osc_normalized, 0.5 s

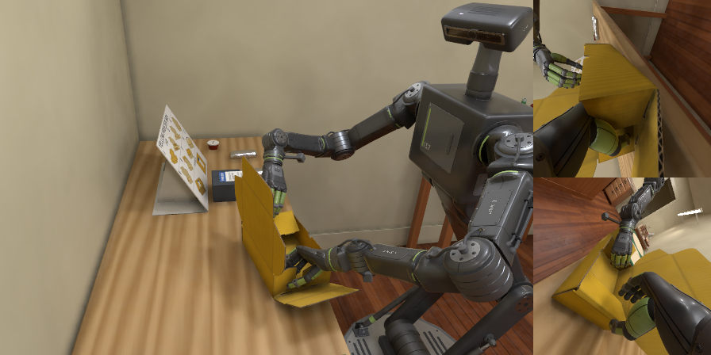R 540 -107 912, 35 20 -92, -17 97 14, 46, tips 15 17 124, 21 78 125, 4 77 126, -12 78 122, -27 80 109. L 518 115 824, 76 12 -64, -17 99 0, 0, tips 16 -33 124, 21 -50 125, 4 -46 125, -12 -47 121, -28 -51 109. Base. Camera 714 904 1565, -14 -87 -47, -99 15 2

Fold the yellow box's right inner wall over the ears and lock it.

[0.041, 0.037, -0.149, 0.445, -0.184, -0.065, 0.03, 0.000, 0.000, 0.000, 0.000, 0.000, 0.000, 0.000, 0.000, 0.000, 0.000, 0.000, 0.000, 0.000, 0.000, 0.000, -0.001, -0.002, 0.001, 0.000, 0.000, 0.000, 1.00, 0.000, 0.000, 0.000, 0.000, 0.000, 0.000, 0.000, 0.000, 0.000, 0.000, 0.000, 0.000, 0.000, 0.000, 0.000, 0.000, 0.000, 0.000]
